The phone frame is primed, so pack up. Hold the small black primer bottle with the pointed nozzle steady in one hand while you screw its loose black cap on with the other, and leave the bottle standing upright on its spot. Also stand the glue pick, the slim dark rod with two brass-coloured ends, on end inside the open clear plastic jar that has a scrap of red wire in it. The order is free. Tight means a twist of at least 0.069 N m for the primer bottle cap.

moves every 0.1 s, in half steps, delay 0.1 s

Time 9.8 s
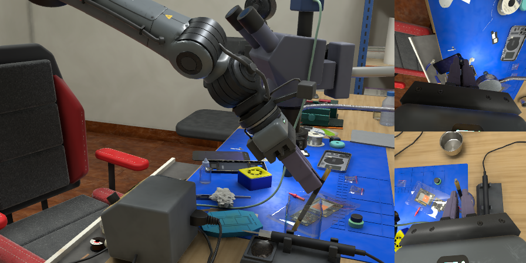C517 R550575422563576488481500402026e438491447 L540561550500600500582500443008e575464608

hold
hold
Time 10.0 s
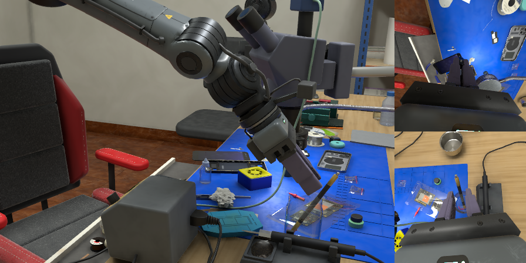C517 R550575422563576487481500402026e438491447 L540561550500600500582500443008e575464608

hold
hold
R484484505
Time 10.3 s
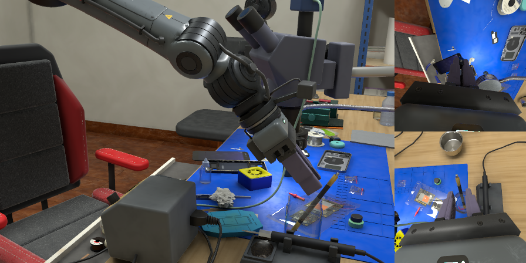C517 R550575423563576487481500402026e438491447 L540561550500600500582500443008e575464608

R467470513500500500503
R453468524502502499500
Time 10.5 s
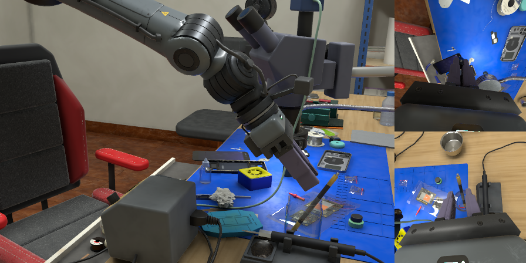C517 R546572423563576487481499402026e433490444 L540561550500600500582500443008e575464608

R449474539500502497505
R447492556499502496500
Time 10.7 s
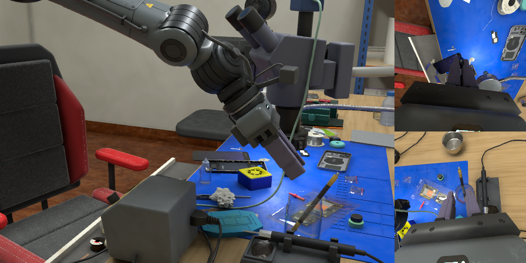C517 R540569428564576487480500402026e425489442 L540561550500600500582500443008e575464608

R448510570501504494507
R452522585500506493500
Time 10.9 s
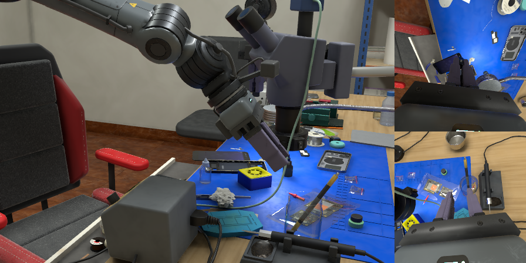C517 R534569435565575486478500402033e418490443 L540561550500600500582500443008e575464608

R458528593498506491500
R465530600500506490500
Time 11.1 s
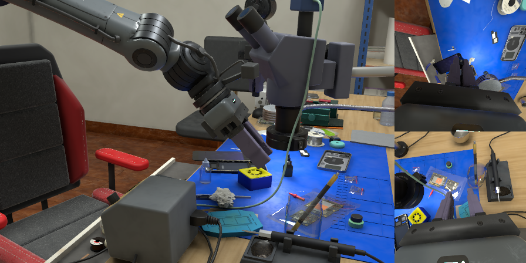C517 R529573448568572483475501403033e412493445 L540561550500600500582500443008e575464608

R474530601499506488504
R484528601496506488500
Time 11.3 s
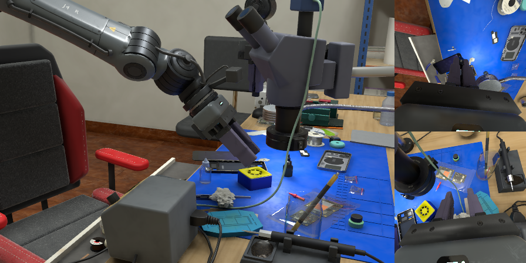C517 R526576457570570482474501404037e409497448 L540561550500600500582500443008e575464608

R493528603496508488500
R506526604496510488500
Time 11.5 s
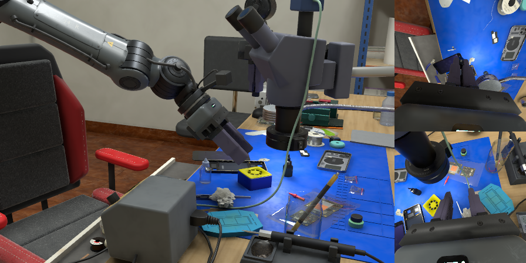C517 R526580471572565478470501405037e410502453 L540561550500600500582500443008e575464608

R517524605496512485503
R526522603495512484500
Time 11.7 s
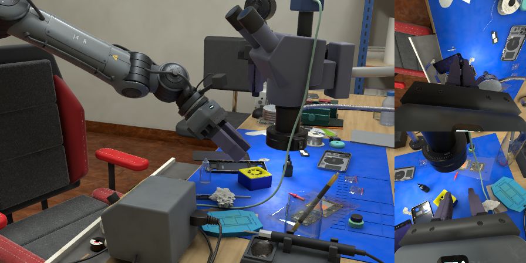C517 R527582480574562475467501406040e413509461 L540561550500600500582500443008e575464608

R531522600493514485500
R539522596492514483500
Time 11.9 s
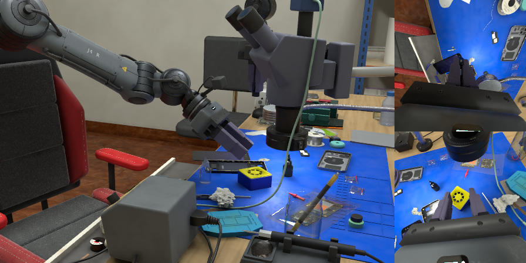C517 R530584491576557470462501407040e419516471 L540561550500600500582500443008e575464608

R544524590491514482504
R551526567491512484500
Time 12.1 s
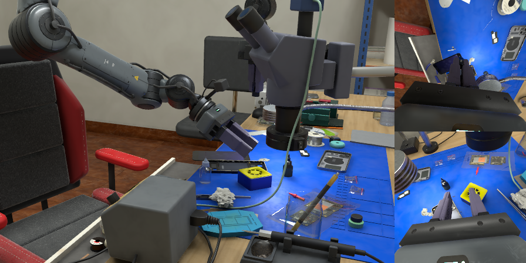C517 R537588504579549463457501410044e426522483 L540561550500600500582500443008e575464608

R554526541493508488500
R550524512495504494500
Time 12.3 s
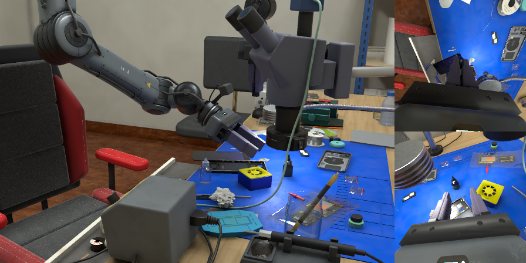C517 R543590507580545460455501411044e433524493 L540561550500600500582500443008e575464608

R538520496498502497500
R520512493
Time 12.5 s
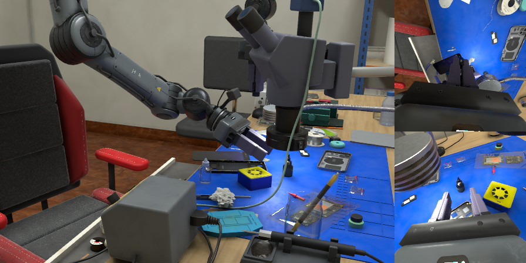C517 R546592506580544459454500411044e438524497 L540561550500600500582500443008e575464608

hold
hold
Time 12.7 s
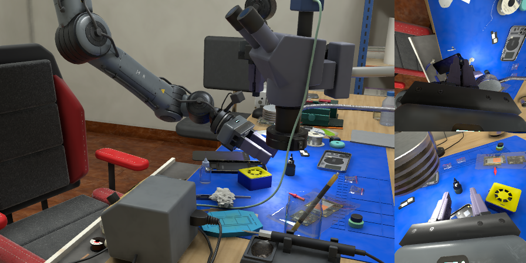C517 R547593506580544459454500411044e438524498 L540561550500600500582500443008e575464608

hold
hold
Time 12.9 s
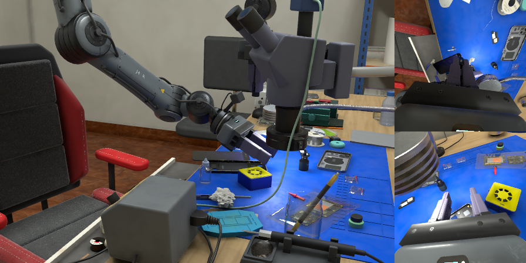C517 R546593506580544459454500411044e438524498 L540561550500600500582500443008e575464608

R506496505500494500500
R510494510500484500500
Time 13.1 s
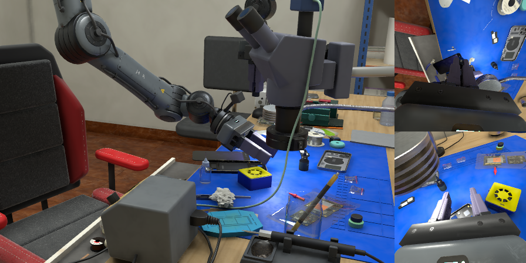C517 R547592507581544460456500410044e438523497 L540561550500600500582500443008e575464608

R514490509500474500500
R515490506501466502500
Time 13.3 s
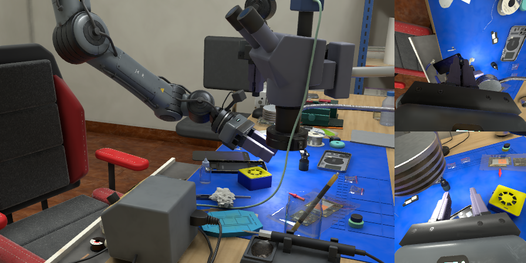C517 R549591508585544471468500405044e437523492 L540561550500600500582500443008e575464608

R514490502501460502500
R514494499500458500500
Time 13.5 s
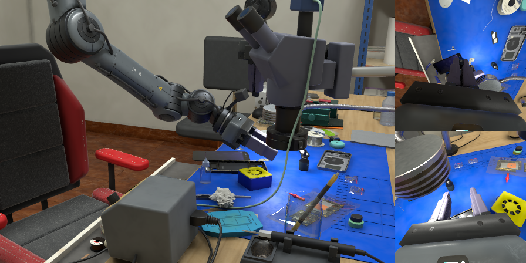C517 R550590508587545481479500402044e436520484 L540561550500600500582500443008e575464608

R520498500500458500500
R525500503501460502500
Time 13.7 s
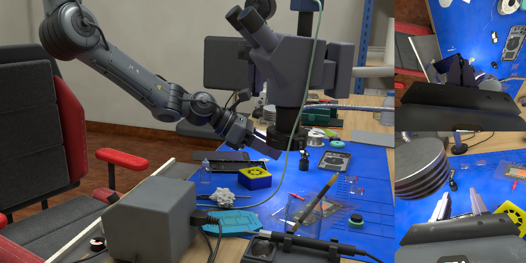C517 R552590508589545495494500400044e437517478 L540561550500600500582500443008e575464608

R529502505501462502500
R529504505500464500500
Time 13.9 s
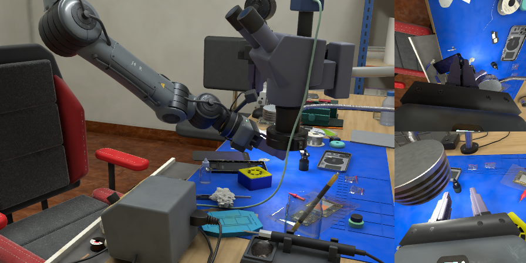C517 R556590509589545511512500401044e440515474 L540561550500600500582500443008e575464608

R529506505500468500500
R529506505500472500500
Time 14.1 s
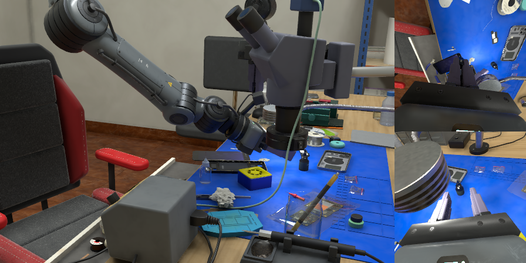C517 R559591509587545521523500403044e444512472 L540561550500600500582500443008e575464608

R526504505500476503500
R524504505500476503500
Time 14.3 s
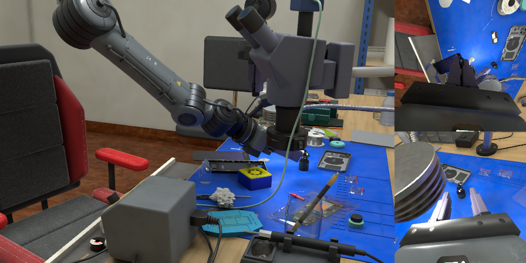C517 R562591510584546529532500405044e448510472 L540561550500600500582500443008e575464608

R522504503500478500500
R519504505500484500500
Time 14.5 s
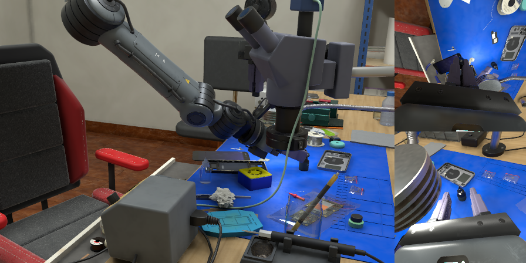C517 R564592510582545534538500408044e452509473 L540561550500600500582500443008e575464608

R511502504500492500500
R503500500500496500500
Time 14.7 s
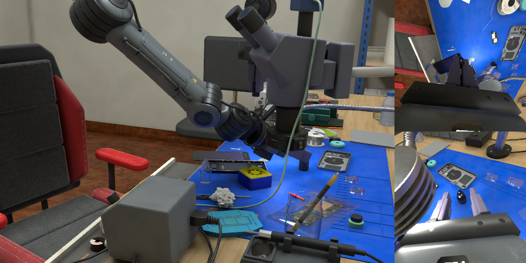C517 R566592511581545537542500409044e455508474 L540561550500600500582500443008e575464608

hold
hold
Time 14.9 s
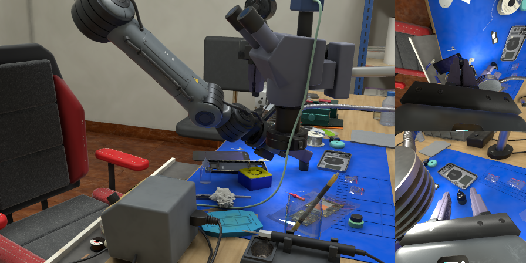C517 R566592510581546538542500409044e455508473 L540561550500600500582500443008e575464608

R506512505500502500495
R514526509500502500492
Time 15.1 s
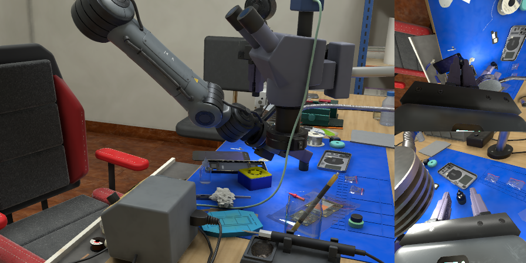C517 R566593510581546537542500409044e455509475 L540561550500600500582500443008e575464608

R514530509
R511524504
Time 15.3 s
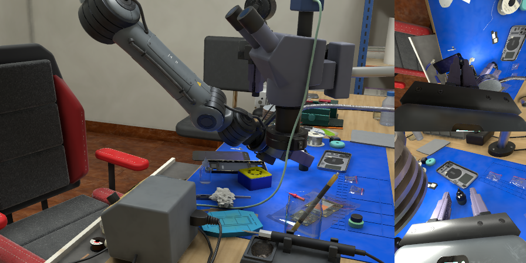C517 R568597512581545537542500409036e458510480 L540561550500600500582500443008e575464608

R503516500
R500506500
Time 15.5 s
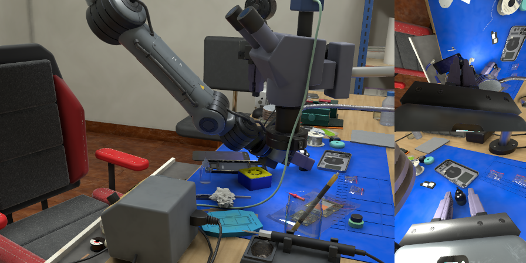C517 R568599512581545537542500409036e460510483 L540561550500600500582500443008e575464608

hold
R500500500500500500464
